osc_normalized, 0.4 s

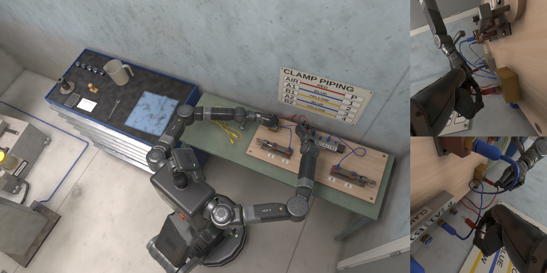R 724 -242 123, 95 0 -32, -7 98 -20, 0, tips 18 38 107, 19 51 108, 7 45 62, -10 43 55, -22 42 50. L 677 -70 89, 89 -30 -36, 26 95 -15, 0, tips 17 -38 107, 19 -51 108, 7 -45 63, -10 -43 56, -22 -42 51. Base. Camera -91 -534 1594, 25 42 -87, 66 -73 -16

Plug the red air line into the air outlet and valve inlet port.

[-0.010, 0.020, -0.027, -0.117, -0.101, 0.001, 1.00, 0.006, 0.014, -0.011, 0.004, -0.009, -0.008, 0.000, 0.000, 0.000, 0.000, 0.000, 0.000, -0.003, 0.000, 0.007, 0.000, 0.000, 0.000, 0.000, 0.000, 0.000, 0.99, 0.000, 0.000, 0.000, 0.000, 0.000, 0.000, 0.000, 0.000, 0.000, 0.000, 0.000, 0.000, 0.000, 0.000, 0.000, 0.000, 0.000, 0.000]
